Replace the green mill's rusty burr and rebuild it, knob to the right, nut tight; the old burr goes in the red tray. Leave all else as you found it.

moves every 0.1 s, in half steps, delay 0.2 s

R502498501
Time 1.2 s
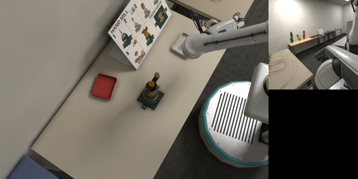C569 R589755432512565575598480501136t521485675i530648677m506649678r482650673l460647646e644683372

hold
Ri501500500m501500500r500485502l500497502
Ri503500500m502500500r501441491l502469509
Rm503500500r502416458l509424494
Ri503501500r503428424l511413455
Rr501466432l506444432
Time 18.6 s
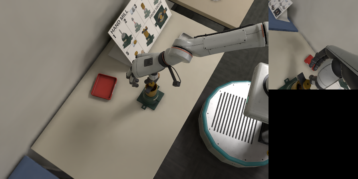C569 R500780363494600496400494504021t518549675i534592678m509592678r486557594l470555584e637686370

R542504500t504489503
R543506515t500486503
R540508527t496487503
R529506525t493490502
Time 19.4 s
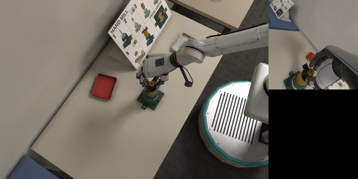C569 R510781365494600496400494505033t522537677i534592678m509592678r486557594l470555584e645683371

R495498511
R482496526
R472496530
R469496520500500500500
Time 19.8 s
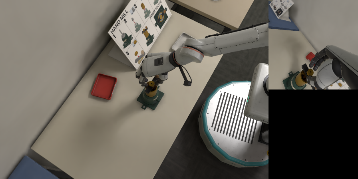C569 R509781368494600496400494505031t521540677i534592678m509592678r486557594l470555584e643683371

R469498506t500505499
R470496491
R477494477t503506499
R486494468
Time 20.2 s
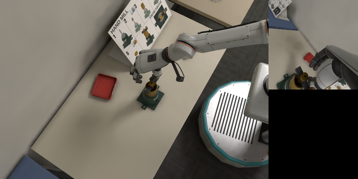C569 R501780369495600496400495505030t517540676i534592678m509592678r486557594l470555584e637686372

R501494464t507503500
R515498464t507499501
R528498473t506496502
R536500486t504493502
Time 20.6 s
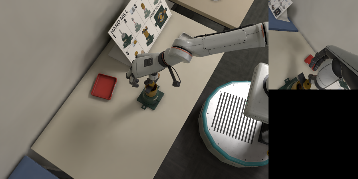C569 R501779363494600496400494505020t522550675i534592678m509592678r486557594l470555584e636686370

R540502501t501489503
R537502516t497488502
R527504528t494488502
R514502536t492490501
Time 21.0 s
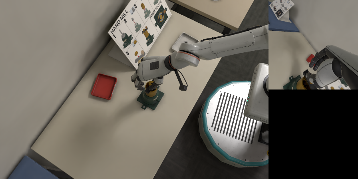C569 R507780362494600496400494505025t529545676i534592678m509592678r486557594l470555584e642684370

R497500537t491496500
R484498530t493501499
R476500517t496503499
R471498507t498505499
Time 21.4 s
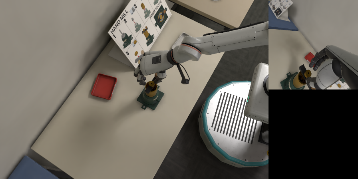C569 R506780370494600496400495505035t519535677i534592678m509592678r486557594l470555584e642684372

R473498493t500505500
R478496480t502506500
R489496470t504505500
R502494465t506503500
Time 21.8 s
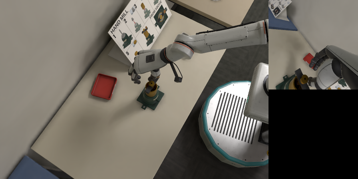C569 R500780368495600496400495505031t516540677i534592678m509592678r486557594l470555584e636686372

R517496465t509501500
R528496470t510496501
R536500486t506491502
R539502503t502489503
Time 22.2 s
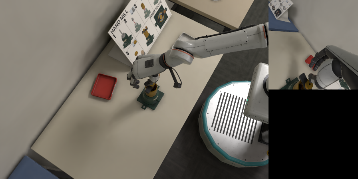C569 R502779361494600496400494505022t525549675i534592678m509592678r486557594l470555584e638685370

R539502517t498491502
R538504526t496493501
R527504524t494496500
R515502510t496500500
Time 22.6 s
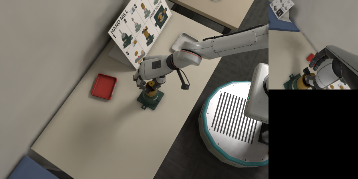C569 R510780365494600496400494505032t525538677i534592678m509592678r486557594l470555584e644683370

Rt497503499
Rt499504499
Rt500504499m500499500
Rt500505500i500496500m500495500
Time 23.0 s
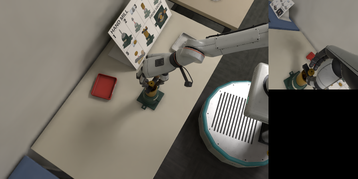C569 R510781365494600496400494505029t521541676i534592678m509591678r486557594l470555584e645683371

hold
Rt500504500m500495500
Rt500504500i500496500m500495500
Rt500499500m500499500
Ri500496501
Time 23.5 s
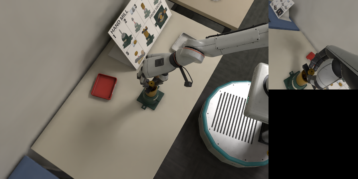C569 R510780365494600496400495505022t521544677i534588678m509587678r486557594l470555584e645683371

Rt500503499i500501500m500497499
Rt501509498i499499499m500495498r500500498l500500499
Rt501513497i499497498m500493497r500500496l501500496
Ri499495498r500500496
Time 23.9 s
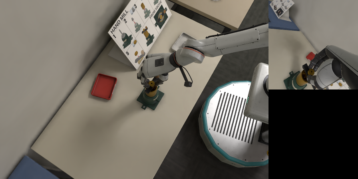C569 R510781365494600496400495505020t522544677i534586678m509586678r486557593l470555584e645683371

Rr500500496l501501496
Rr500500496l501501496
Rt500511497i499496499r500500496
Rt500512497r500501496l500501497
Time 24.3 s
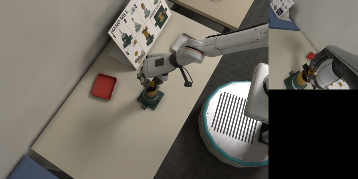C569 R510781365494600496400495505018t522545677i534585677m509585678r486557588l470556579e645683371

Rm500493498r500501496l500501497
Rr499501496l500501497
Rt501512497r499501496l500501497
R502498501500498500500m499492497
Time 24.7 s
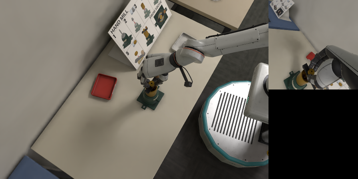C569 R510781365494600496400495505018t521546677i533586677m509586678r486557584l470557575e645683371

R502498501500496500500r500502498l500501498
R503498502500490500500
R503496502500482500500
R502494504500476500500r499502499l500501500
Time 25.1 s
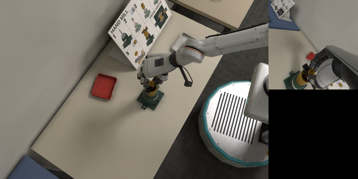C569 R510780365495600496400495502018t521546677i533586677m509585678r486559580l469559573e645683371

R502492504500474500500
R501492503499482502500
hold
hold
